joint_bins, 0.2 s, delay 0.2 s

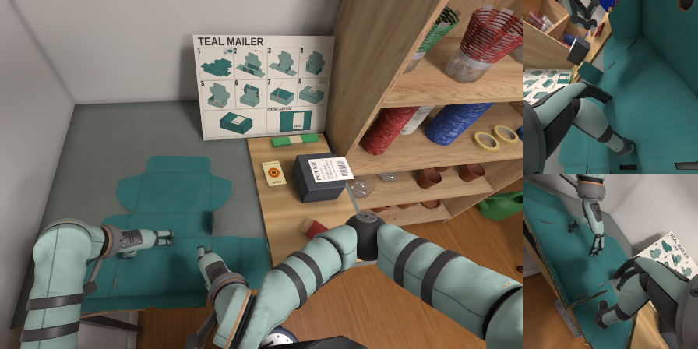R joints 55 12 -72 113 59 -137 139, 368 60 79, 12 0 -99, 99 2 12, 30, tips 13 10 91, 13 69 91, 5 37 62. L joints 33 25 -13 81 96 -101 -42, 499 170 13, 14 -3 -99, 1 100 -3, 81, tips 13 9 102, 18 -84 106, 4 -89 106. Torso joints 296. Base. Camera 230 78 654, 47 -32 -82, -43 -90 11

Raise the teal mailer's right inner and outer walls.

120 145 100 143 99 137 139 96 128 128 128 128 128 128 128 128 128 128 128 128 128 128 128 128 214 128 128 128 128 128 128 128 128 128 128 128 128 128
